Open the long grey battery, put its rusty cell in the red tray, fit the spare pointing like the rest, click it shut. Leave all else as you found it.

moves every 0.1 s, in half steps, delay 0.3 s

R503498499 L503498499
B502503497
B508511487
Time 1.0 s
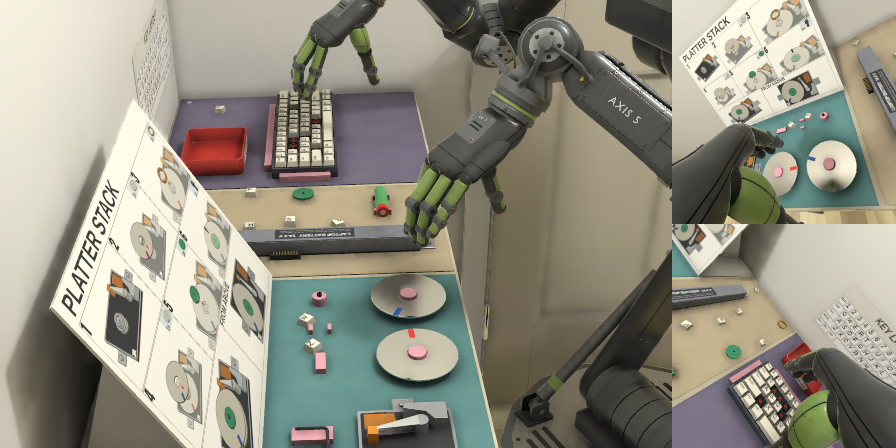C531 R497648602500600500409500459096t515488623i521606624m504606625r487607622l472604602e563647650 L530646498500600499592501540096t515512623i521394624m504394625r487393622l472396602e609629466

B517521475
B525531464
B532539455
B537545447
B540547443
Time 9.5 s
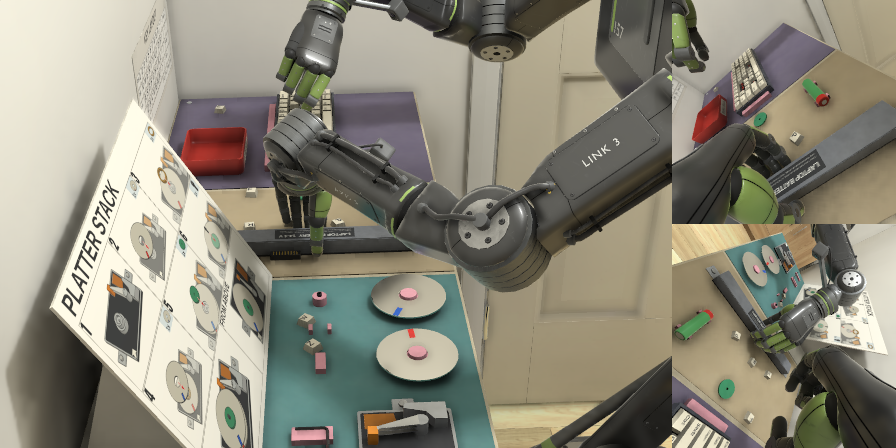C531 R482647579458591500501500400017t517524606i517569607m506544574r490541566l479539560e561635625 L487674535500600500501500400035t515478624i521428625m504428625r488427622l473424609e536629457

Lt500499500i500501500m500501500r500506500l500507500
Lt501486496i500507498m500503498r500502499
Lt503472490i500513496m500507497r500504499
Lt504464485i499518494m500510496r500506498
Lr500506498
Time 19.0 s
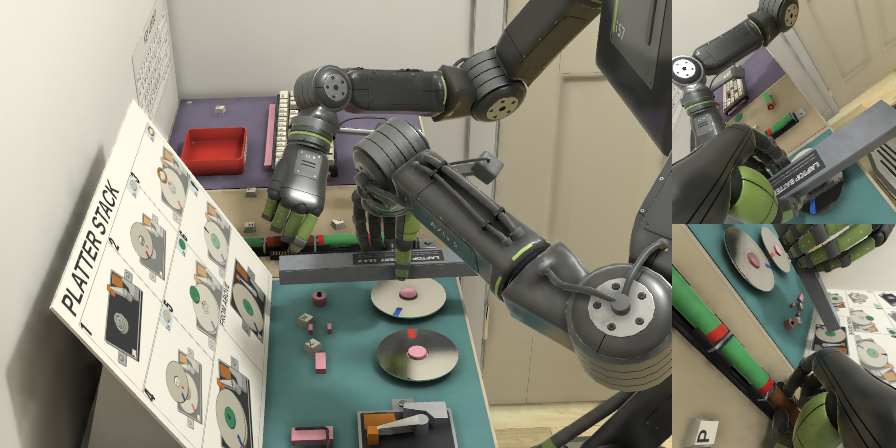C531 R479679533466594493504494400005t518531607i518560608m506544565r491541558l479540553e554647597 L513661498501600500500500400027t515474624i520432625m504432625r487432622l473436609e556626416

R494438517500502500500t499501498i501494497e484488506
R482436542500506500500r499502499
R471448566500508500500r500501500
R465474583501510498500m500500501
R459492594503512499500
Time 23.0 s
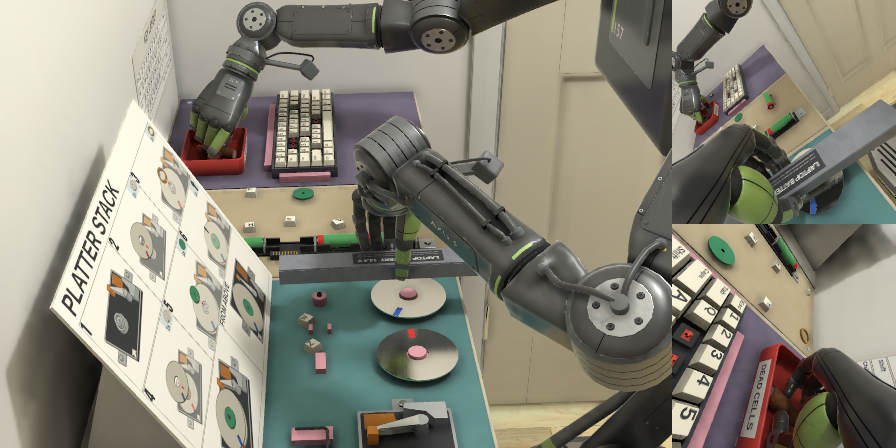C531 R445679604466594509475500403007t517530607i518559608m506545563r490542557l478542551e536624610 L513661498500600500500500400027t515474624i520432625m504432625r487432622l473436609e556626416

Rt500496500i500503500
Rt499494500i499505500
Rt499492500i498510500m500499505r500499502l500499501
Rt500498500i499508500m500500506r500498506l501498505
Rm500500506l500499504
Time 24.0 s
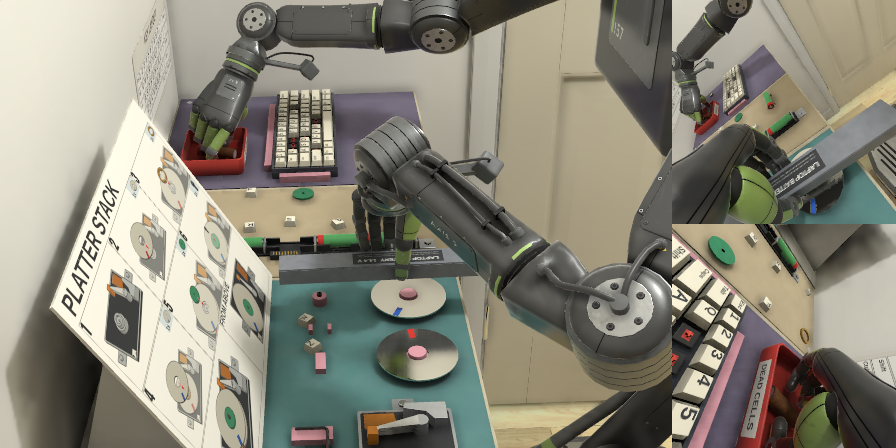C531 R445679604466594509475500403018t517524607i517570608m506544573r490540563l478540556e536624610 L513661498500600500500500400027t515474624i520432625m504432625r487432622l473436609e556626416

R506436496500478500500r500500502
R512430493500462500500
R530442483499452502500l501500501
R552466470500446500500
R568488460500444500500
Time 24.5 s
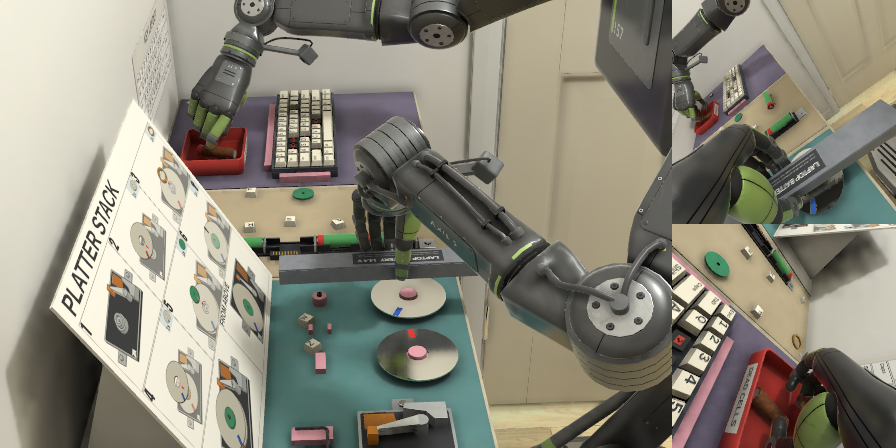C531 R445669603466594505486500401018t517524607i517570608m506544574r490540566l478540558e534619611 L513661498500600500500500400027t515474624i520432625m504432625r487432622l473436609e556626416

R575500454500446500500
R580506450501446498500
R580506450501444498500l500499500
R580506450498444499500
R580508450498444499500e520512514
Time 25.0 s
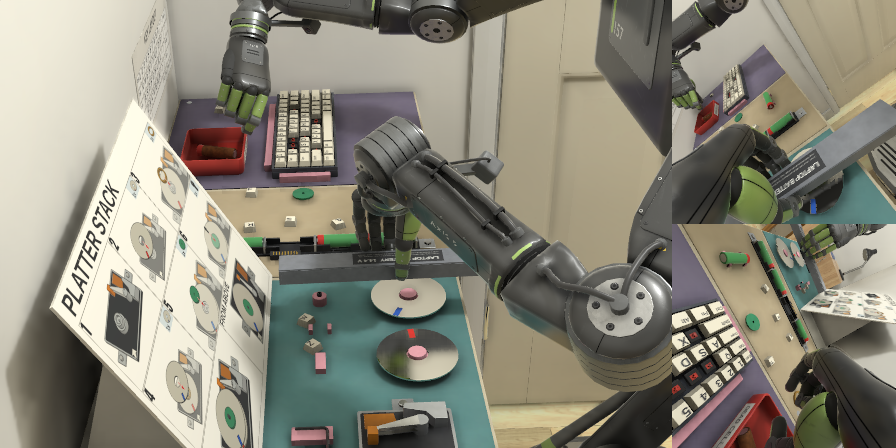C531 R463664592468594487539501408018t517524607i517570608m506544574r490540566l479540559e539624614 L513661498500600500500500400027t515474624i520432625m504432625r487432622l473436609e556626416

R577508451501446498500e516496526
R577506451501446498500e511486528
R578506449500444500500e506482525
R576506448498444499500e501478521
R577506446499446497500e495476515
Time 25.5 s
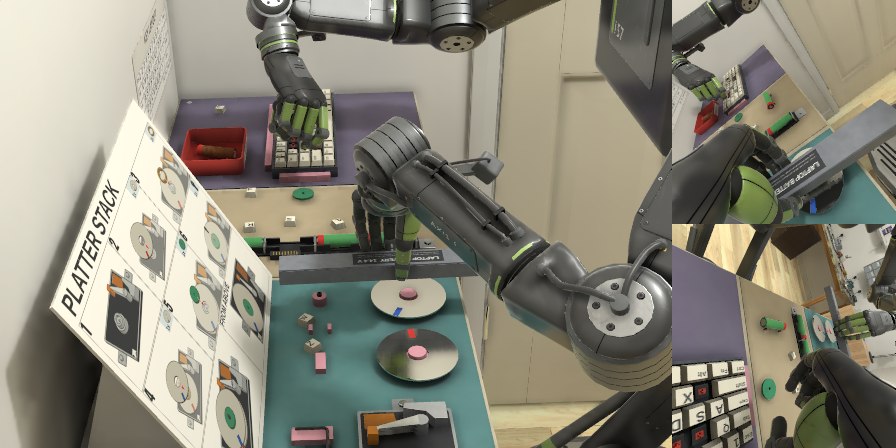C531 R482666580477594475576501435018t517524607i517570608m506544574r490540566l479539559e544626619 L513661498500600500500500400027t515474624i520432625m504432625r487432622l473436609e556626416

R576506448501446498500e489476508
R572506452500450500500e488482501
R563506457498456499500e487486496
R547504467499466497500e486488493
R530502479501478498500e487492494
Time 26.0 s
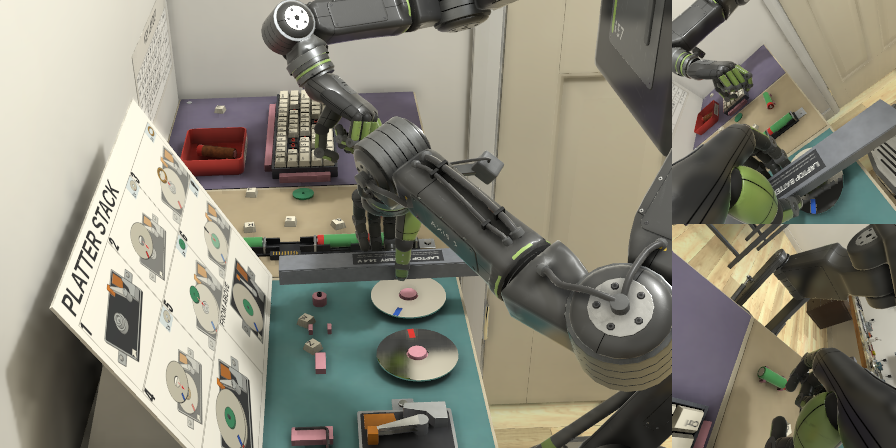C531 R503668567493594467598501481018t517524607i517570608m506544574r490540566l479539559e543620623 L513661498500600500500500400027t515474624i520432625m504432625r487432622l473436609e556626416

R516500490e493496497 Le497494496
hold
R503498499498500499500
R503498499
R502500501
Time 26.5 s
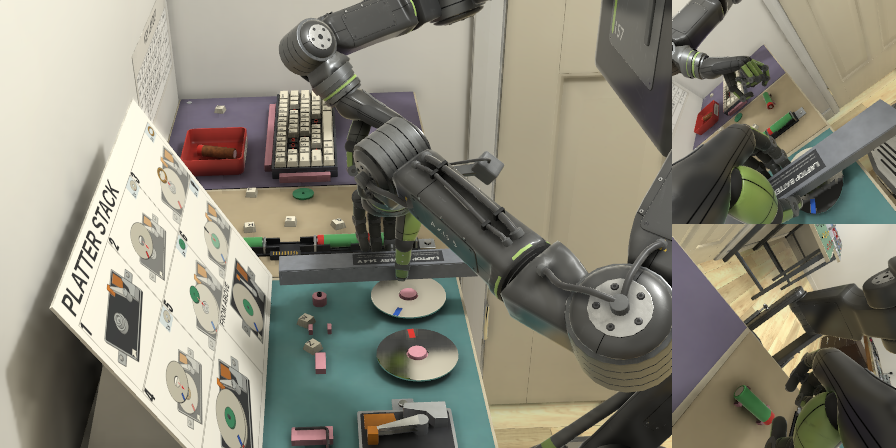C531 R512669561501594466600500503018t517524607i517570608m506544574r490540566l479539559e541618622 L513661498500600500500500400027t515474624i520432625m504432625r487432622l473436609e556625415

R498516504 Lt500479494i500510498m500506498r500505498
R496536509
R498542508
R500540504
R502530501 Li500511497r501503499
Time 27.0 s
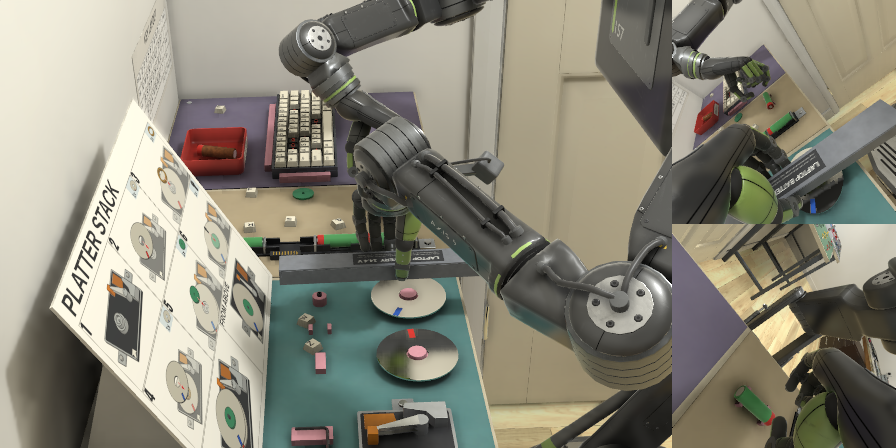C531 R512673562502594466600499503018t517524607i517570608m506544574r490540566l479539559e542619622 L513661498500600500500500400027t515474624i521432625m504432625r487433621l473436609e556625415

R502520501
hold
hold
hold
Rt500505500i500494500
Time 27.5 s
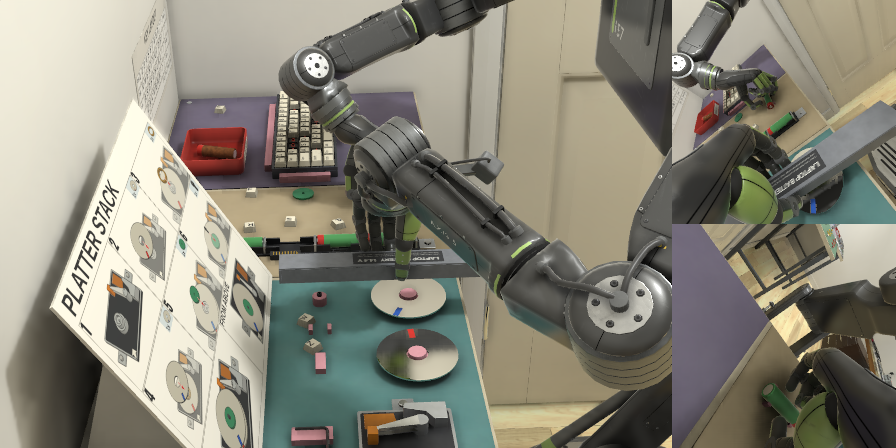C531 R512680563502594466600499503018t517524607i517570608m506544574r490540566l479539559e542622620 L513661498500600500500500400027t515474624i521432625m504432625r488432621l473436609e556625415

hold
Ri501494500
Ri501494500
Rt500501500i501494500
Rt500502500i500494500
Rt500503500i500500499
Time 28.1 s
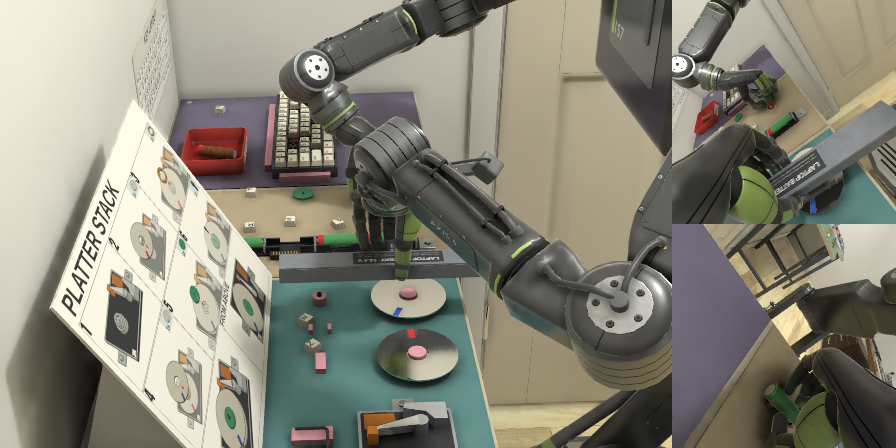C531 R512680563501594466600500503009t517529607i518563608m506544574r490540566l479539559e542622620 L513661498500600500500500400027t515474624i521432625m504432625r488432621l473436609e556625415

R500500500t500504500
Rt501501499i501496498
Rt501503498i502491497m500500498r500500498l500501499
Rt501506496i502488495m500500497r500500497l501500497
Rt501508496i502488494m500500497l501500497
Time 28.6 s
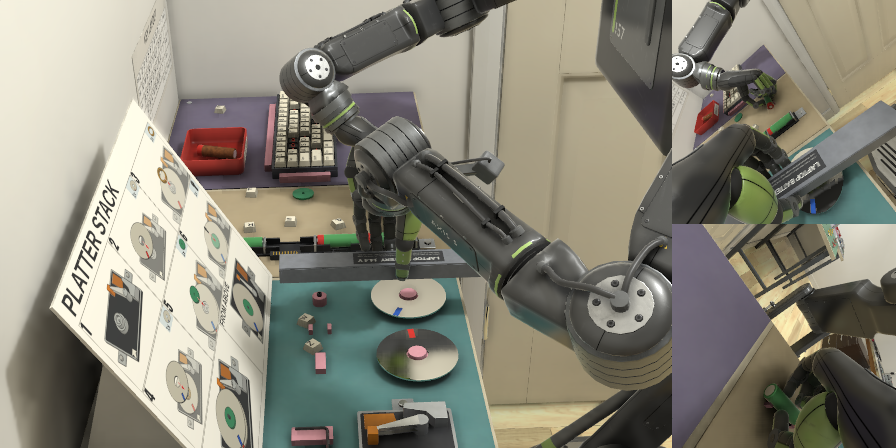C531 R512680563501594466600500503006t517532607i518562608m507544574r490540566l479539559e542622620 L513661498500600500500500400027t515474624i521432625m504432625r488432621l473436609e556625415

Rm500500497r500500497l501500497
Rm500500497r500500497
Rm500500497r500500497l500500498
Rm500500497r500500497l500500498
hold
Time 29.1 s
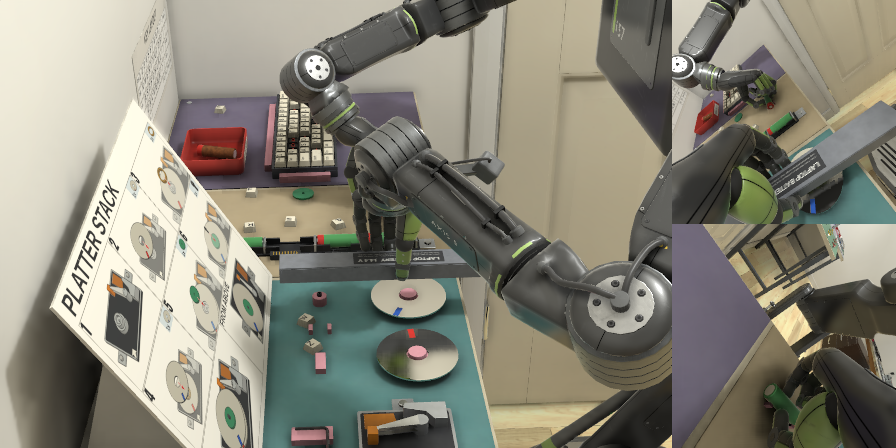C531 R512680563501594466600500503005t518532607i519560609m507544569r490540562l479539555e542622620 L513661498500600500500500400027t515474624i521432625m504432625r488432621l473436609e556625415

R500492500m500500497r500501497l500501498
R500480500
R500466500499506502500
R503458499497518501500i501489494m500501498r499501499l500501499
R500456496497530501500
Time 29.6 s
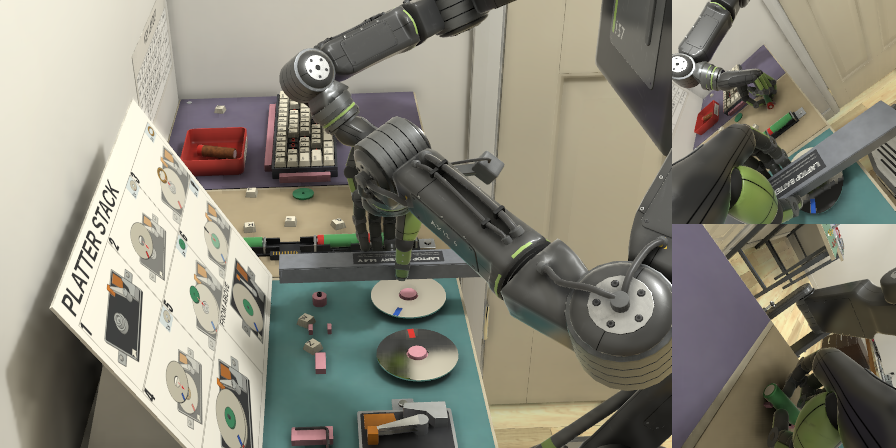C531 R512679563501594466600500503005t518532607i519560609m507544565r491541558l479540553e542621621 L513661498500600500500500400027t515474624i521432625m504432625r488432621l473436609e556625415

R492456489496542500500
R478466481495550502500r500501499l500501499
R467480471495554502500
R461492461495556502500e505502503
R458500458495556502500
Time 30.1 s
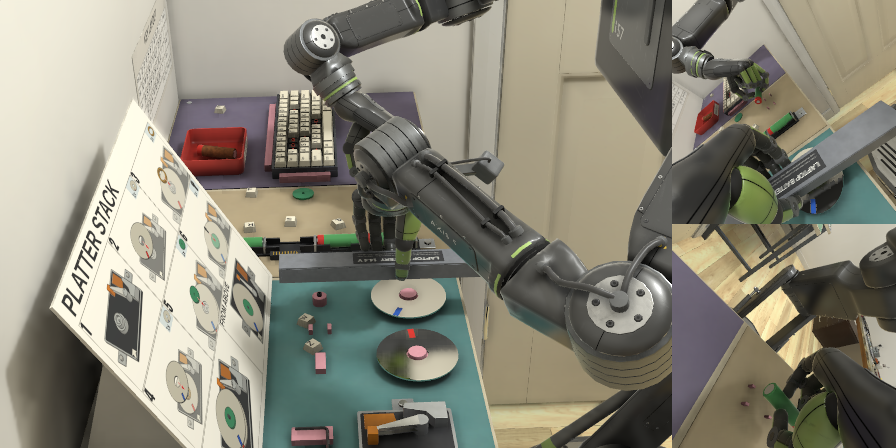C531 R510669561491593464597501477006t518532607i518560609m507545563r490542557l478541551e546619627 L513661498500600500500500400027t515474624i521432625m504432625r488432621l473436609e556625415

R456502459495554502500
R456504457495554502500
R455502456494554504500
R455502456494556504500
R454502458496556503500
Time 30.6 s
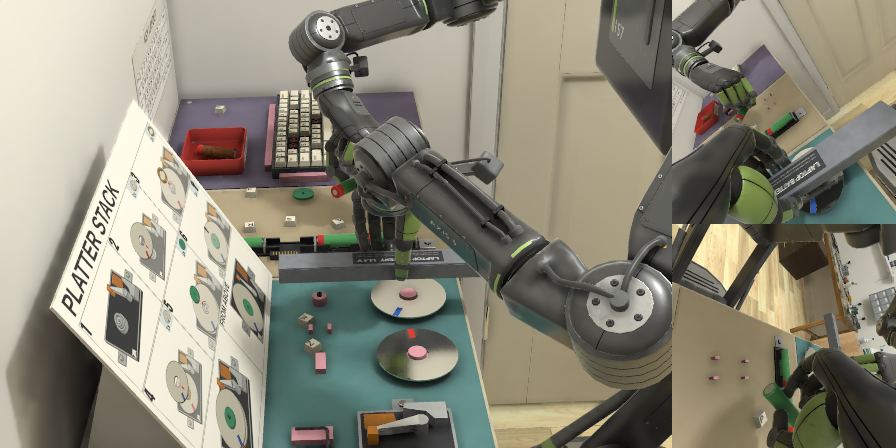C531 R498668550473592470574499432006t518532607i518560609m507545563r490542556l478542551e547622626 L513661498500600500500500400027t515474624i521432625m504432625r488432621l473436609e556625415

R455504456496556503500
R456504457496552505500
R462502459496548505500
R469502467496540503500
R478502476496526503500
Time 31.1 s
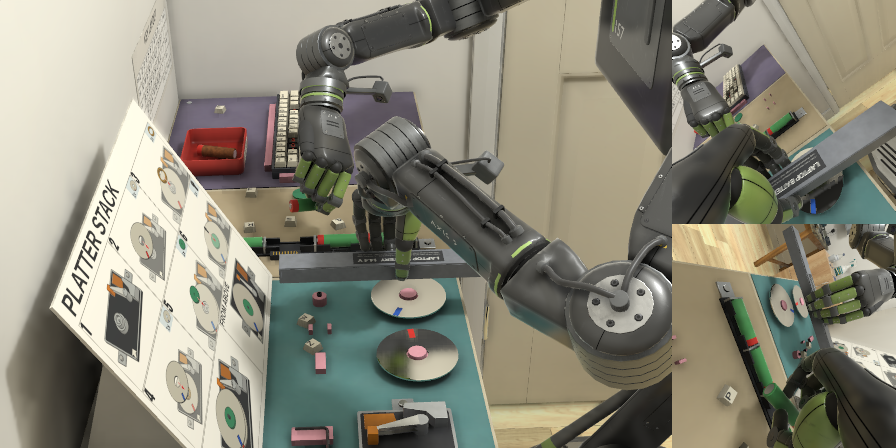C531 R483669538459590486526497404006t518532607i518560609m507545563r490542556l478542551e546626621 L513661498500600500500500400027t515474624i521432625m504432625r488432621l473436609e556625415

R488500488499514502500
R495498496
R501496498501502503500t499508495i502489495r500501500
hold
hold
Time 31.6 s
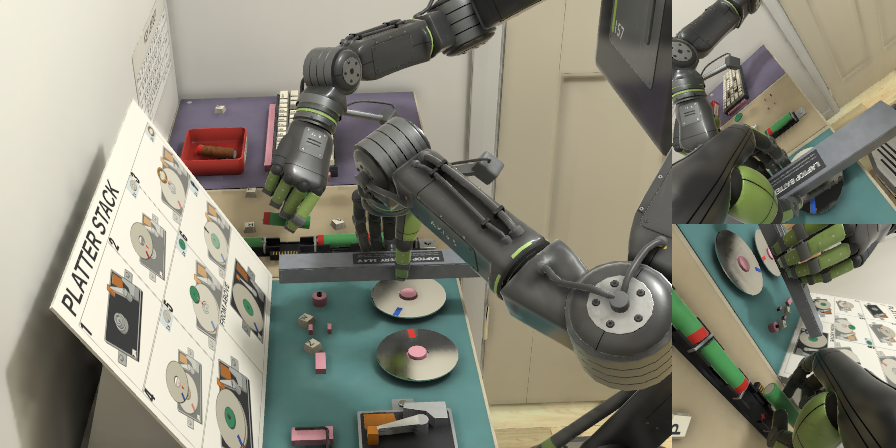C531 R478670533456589494504495400006t518532607i518560609m507545563r490542556l478542551e545629616 L513661498500600500500500400027t515474624i521432625m504432625r488432621l473436609e556625415

hold
hold
R502498501
R502500501
hold
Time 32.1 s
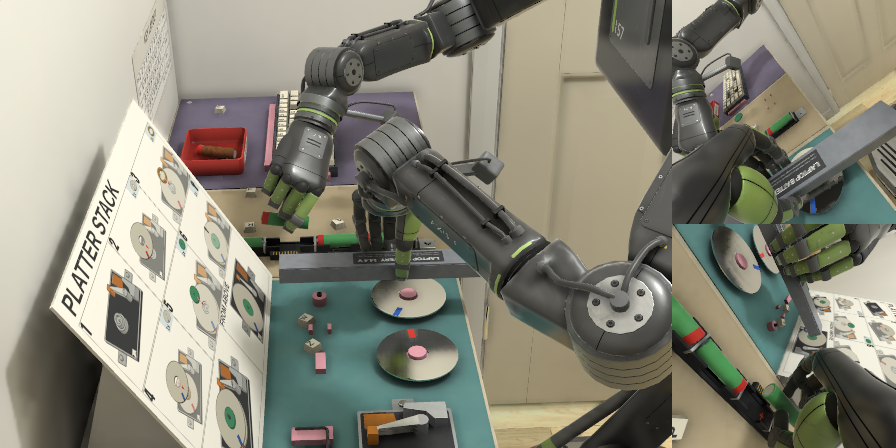C531 R478670533455589494504495400006t518532607i518560609m507545563r490543556l478542551e545629616 L513661498500600500500500400027t515474624i521432625m504432625r488432621l473436609e556625415

R502498501
Lr500502499
hold
R502500501
R505512503499498502500
R507524503500494504500
R507526503
R505520503
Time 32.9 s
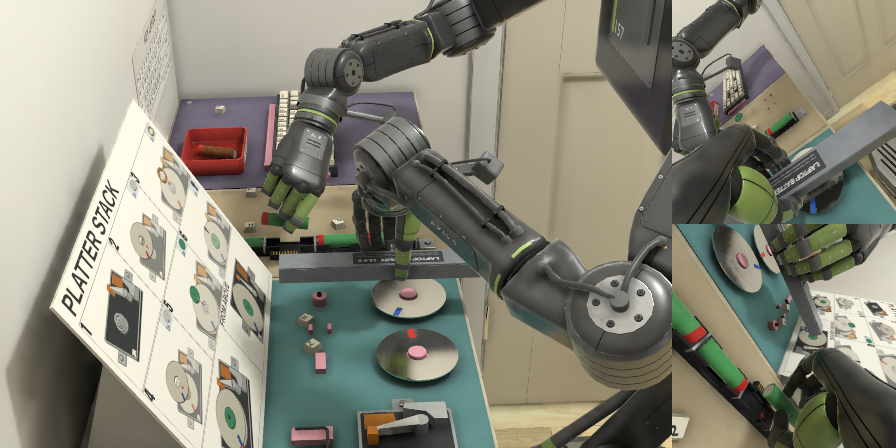C531 R478671533454589493505495400006t518532607i518560609m507545563r490543556l478542551e545629617 L513661498500600500500500400027t515474624i521432625m504432625r488432621l473436609e556625415

R507512499
R510508498501500498500
R507506499500500491500
R502506501500500482500
R500508500500500478500
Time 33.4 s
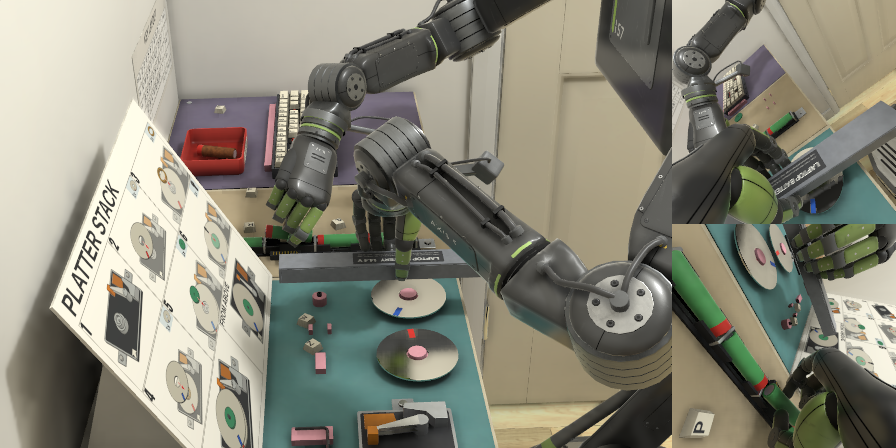C531 R479677533454588493507495400006t518532607i518560609m507545563r490543556l478542551e547631617 L513661498500600500500500400027t515474624i521432625m504432625r488432621l473436609e556625415

R500506500500500478500
R501502498500500487500
R503498499500500496500
hold
hold
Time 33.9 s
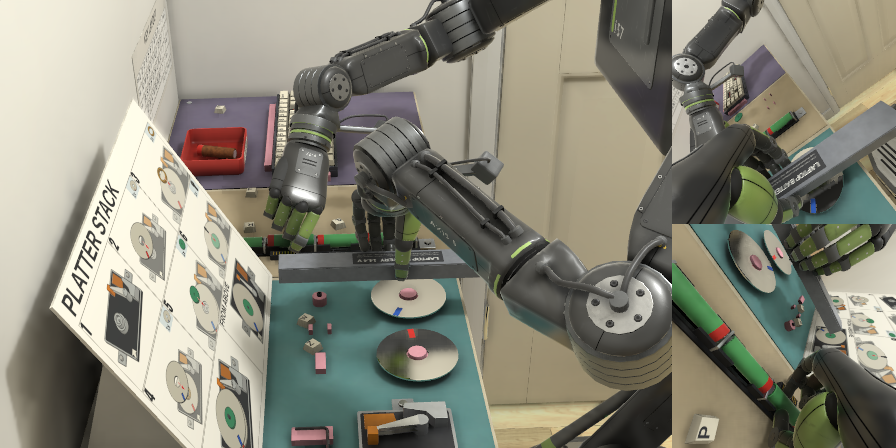C531 R479679533469595493506494400006t517532607i518560609m507545563r490543556l478542551e543630613 L513661498500600500500500400027t515474624i521432625m504432625r488432621l473436609e556625415

Rt500504497i501494497
Rt500501500i500499500
Rt500498500i500502500
Rt500495501i500504500
Rt499493499i499510499m500499503r500499502l500499501
Rt500494499i499510498m500499507r500500504l501498505
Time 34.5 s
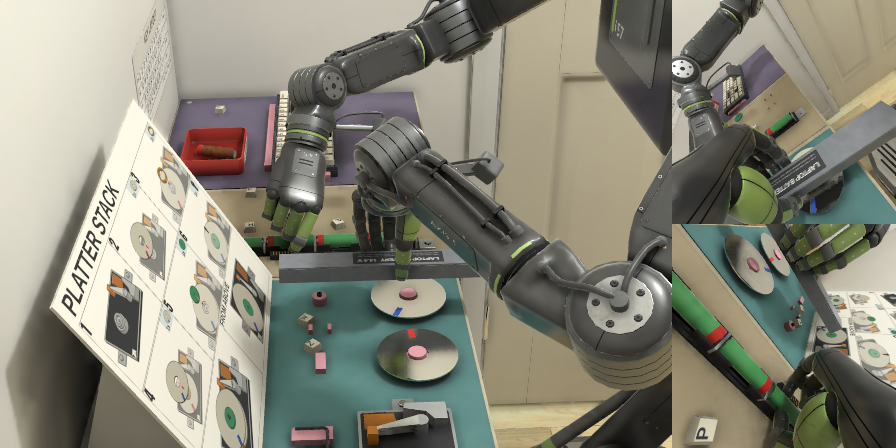C531 R479679533469595493506494400007t517531607i518561609m507545563r490543556l478542551e543630613 L513661498500600500500500400027t515474624i521432625m504432625r488432621l473436609e556625415

Rt500498499i499508498m500498507r500499504l500499504
Ri500501499m500500506r500497504l501498504
Rt500501500i500498500m500500504r500498504l500499504
Ri500497501m500500503r500499505l501499504
Rl500500503
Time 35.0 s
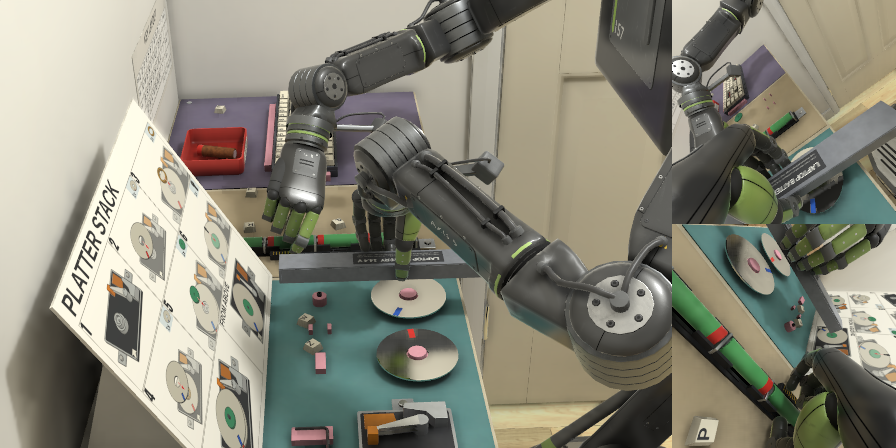C531 R479679533469595493506494400018t517525606i517571607m507543571r490540561l479539556e543630613 L513661498500600500500500400027t515474624i521432625m504432625r488432621l473436609e556625415

Rm500500501 Lr500501500
hold
hold
R502480501
R501458503 L503498504
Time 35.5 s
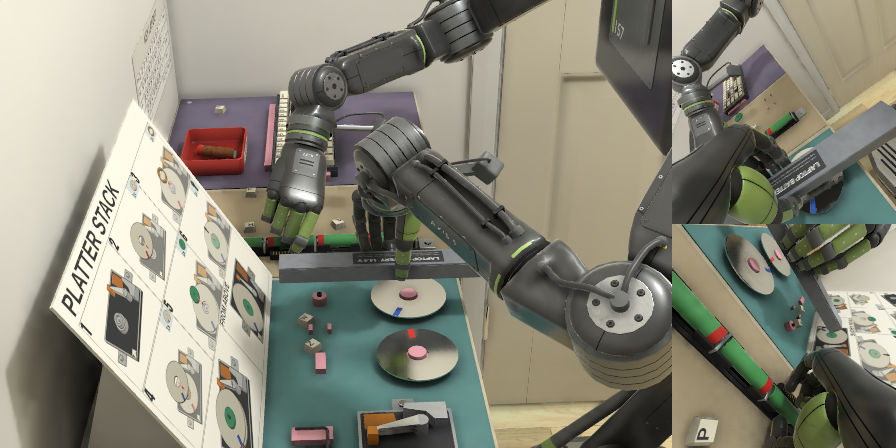C531 R479679533469595493506494400016t517525606i517569608m507543574r490540566l478539559e543630613 L513661498500600500500500400027t515474624i521432625m504432625r488432621l473436609e556625415

R497434510e485470517 L502496523
R497424521 L499494548
R489428546502502501500 L498494574
R483442567 L497494594
R478452583504504502500 L493492603
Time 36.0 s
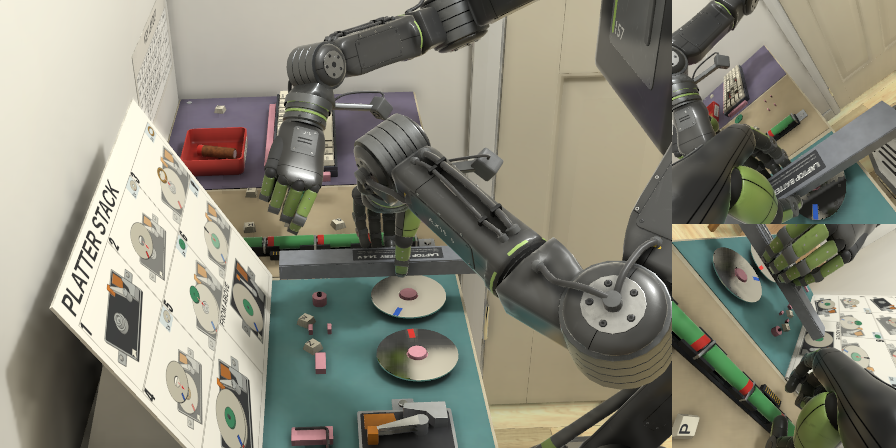C531 R479667535469595493506495400016t517525606i517569608m507543574r490540566l478539559e541624617 L513660503500600500500500400027t515474624i521432625m504432625r488431621l473436609e553627419

R478462587504504502500 L488492599502500501500
R477462589504504502500 L475496579511498501500
R478462587504502502500 L461500552520498501500
R480466579504502502500 L451504523528500502500
R482470569504502502500 L445506504534500503500
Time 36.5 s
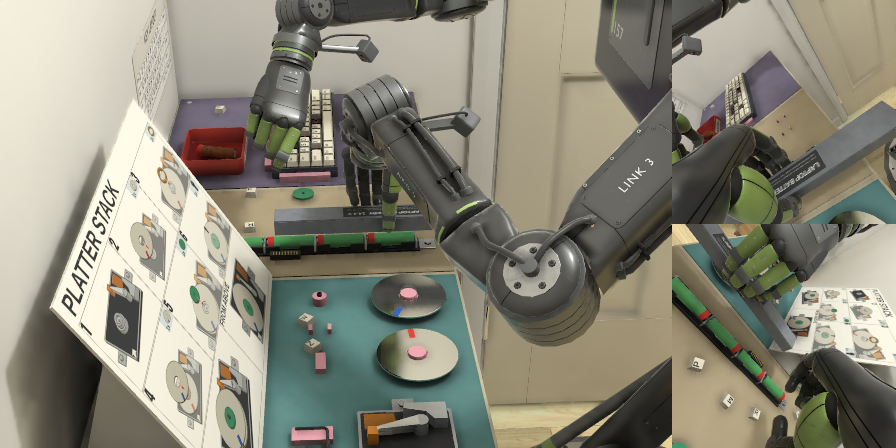C531 R472654560467594497502498400016t517525606i517569608m507543574r490540566l478539559e544617627 L508660529500600504501504400027t515474624i521432625m504432625r488431621l473436609e542630438

R486476551504502502500 L440508496537500502500
R492482536 L439510493537500502500
R498492514 L449516491532498502500
R500496504 L464522492523498502500
L480524495513500502500
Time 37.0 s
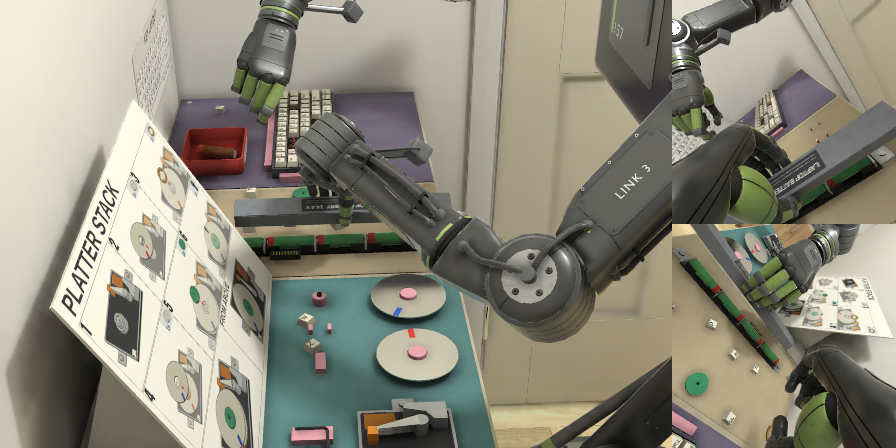C531 R467648575466594499501500400016t517525606i517569608m507543574r490540566l478539559e546612631 L492662532499594535500535406027t515474624i521432625m504432625r488431621l473436609e544635442

L492526498
L498516499
hold
hold
hold
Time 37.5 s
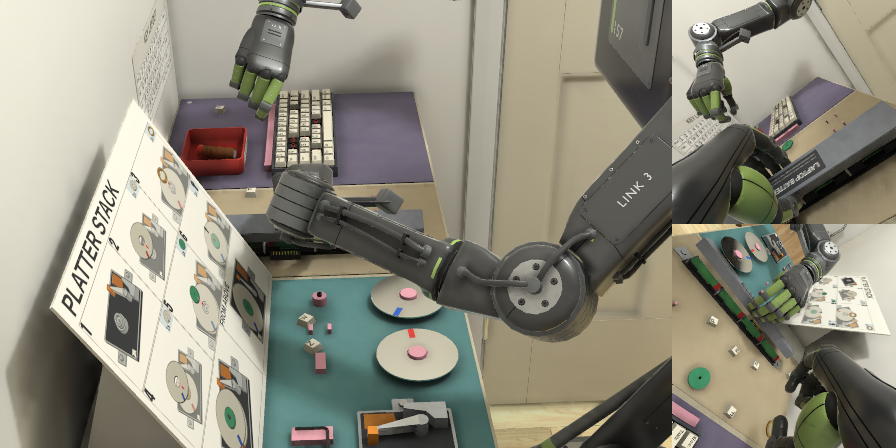C531 R467648575466594500501500400016t517525606i517569608m507543574r490540566l478539559e546612631 L488668531499591542500542409027t515474624i521432625m504432625r488431621l473436609e546638446

hold
hold
R502496496
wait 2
R504498497
hold
L503500499
L503508499
L502514501503502499500
L502516501
L502512501
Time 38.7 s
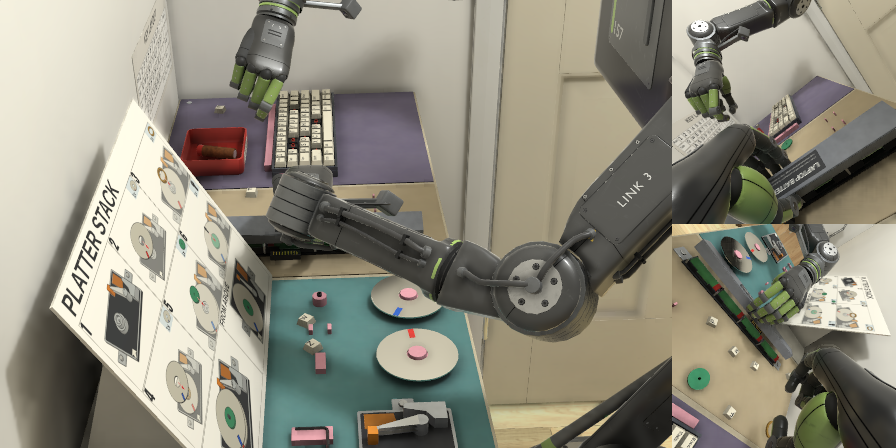C531 R467648574466594500501500400016t517525606i517569608m507543574r490540566l478539559e546612631 L488668531499591542500542409027t515474624i521432625m504432625r488431621l473436609e546638446

L500506504t501480494i500512497r500502500
L499500511
L497496512
L496498509497500501500
L497500510485500499500
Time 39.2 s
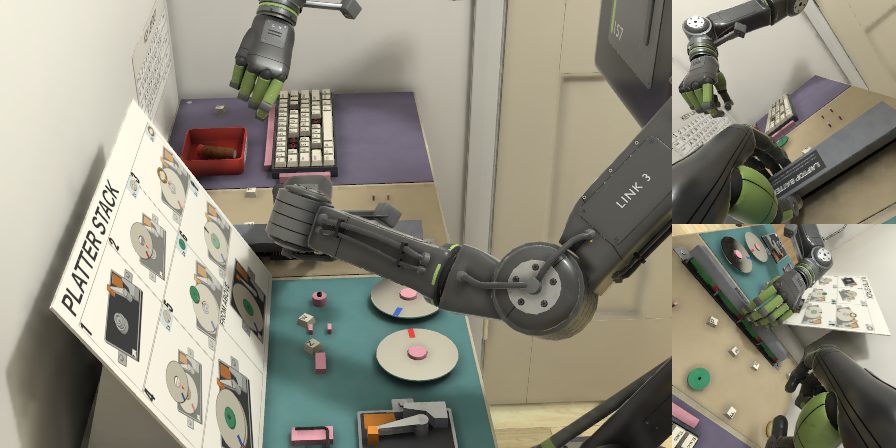C531 R467648574466594500501500400016t517525606i517569608m507543574r490540566l478539559e546612631 L487672533499590543499543410027t515474624i521432626m504432625r487432622l473436609e546639448

L498500513470500497500
L499498515463500498500i499511497r500503499
L502500514462500500500
L502502514462500501500
L503504512464500501500
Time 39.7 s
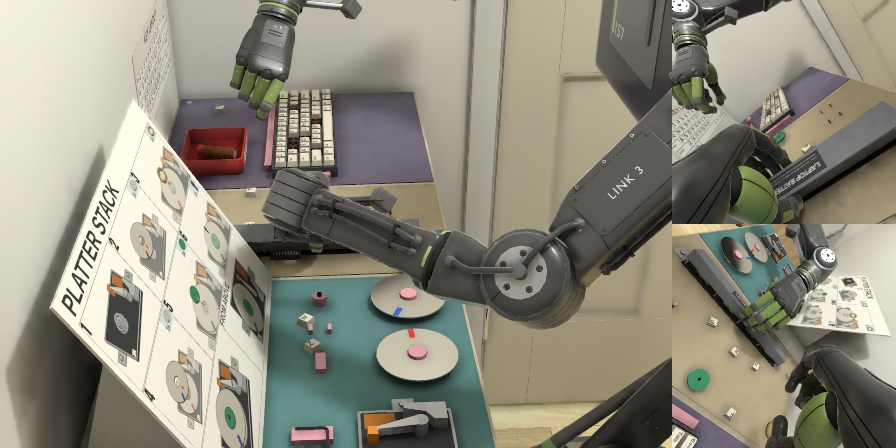C531 R467648574466594500501500400016t517525606i517569608m507543574r490540566l478539559e546612631 L487672534501596529500529404027t516475624i522433625m504433625r487432622l473436609e541634451

L504506506478500500500
L504508502
L504506500
hold
hold
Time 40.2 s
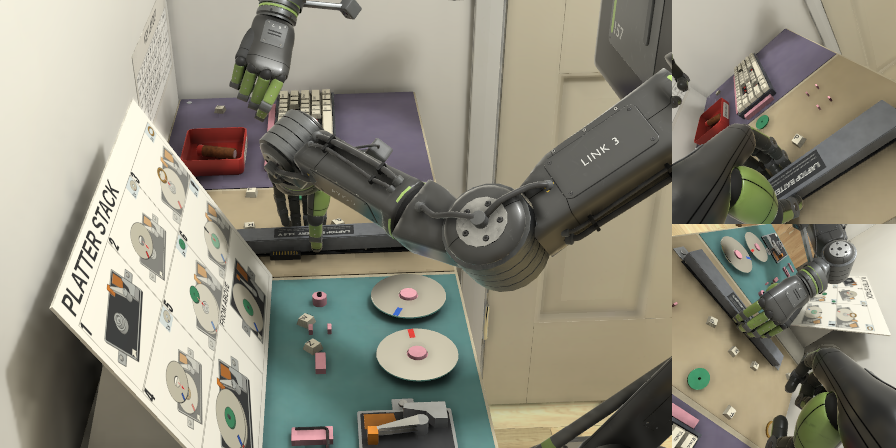C531 R467648575466594500501500400016t517525606i517569608m507543574r490540566l478539559e546612631 L487674536501600501500501400027t515475624i521433625m504433625r487433621l473436609e535628457

hold
L503506499t502469489i499515495m500507498
L504510497t503465486i499518494m500509497r501503500
L504516497t503464486
L504520497
L504524497r500504499
L504528497t504464486r500505498
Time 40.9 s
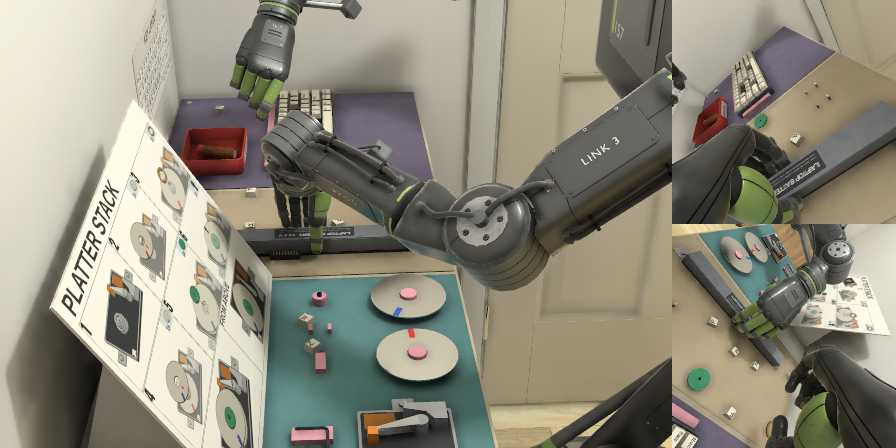C531 R467648574466594500501500400016t517525606i517569608m507543574r490540566l478539559e546612631 L487674536500600502500502400026t515474624i521433625m504433625r488433622l473436609e535629457

hold
hold
L504514497
L504504497
L503498499498498499500
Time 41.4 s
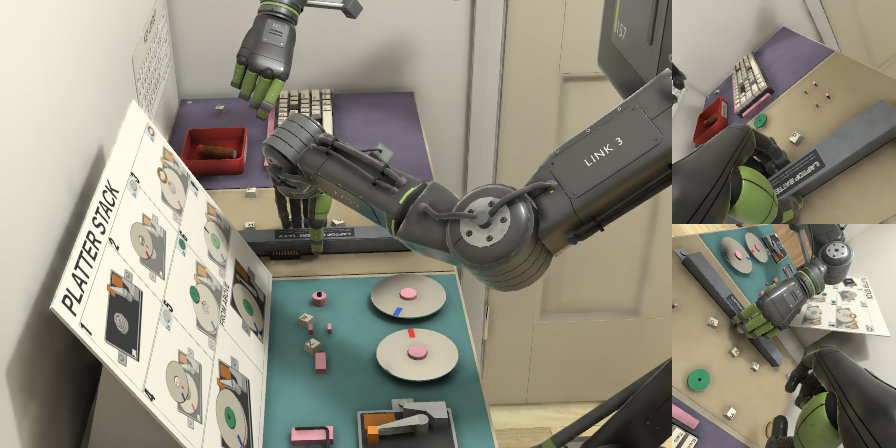C531 R467648574466594500501500400016t517525606i517569608m507543574r490540566l478539559e546612631 L487675536500600502500502400026t515474624i521434625m504433625r488433621l473436609e536629457

L503492499
L504492497e495492496
L503492499
L503492499
hold
